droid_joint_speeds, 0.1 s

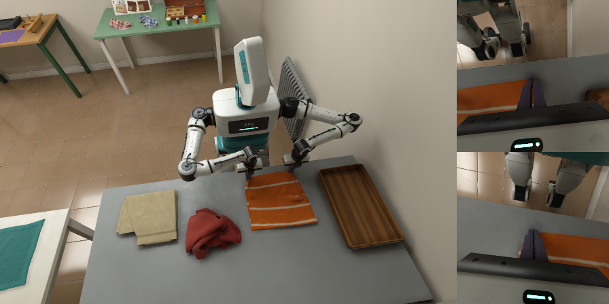R joints 87 17 -92 121 89 -88 -78, 287 -19 14, -5 0 -100, -3 100 0, 3. L joints 87 65 -92 139 90 -89 -103, 276 231 14, -8 0 -100, -5 100 0, 4. Torso joints 270. Base. Camera 886 -160 1143, -58 4 -82, 12 99 -4

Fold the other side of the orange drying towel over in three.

[0.00, 0.00, 0.00, 0.00, 0.00, 0.00, 0.00, 0.96, 0.00, -0.03, 0.00, 0.02, -0.03, 0.00, 0.06, 0.95, 0.000, 0.000, 0.000, 0.00]
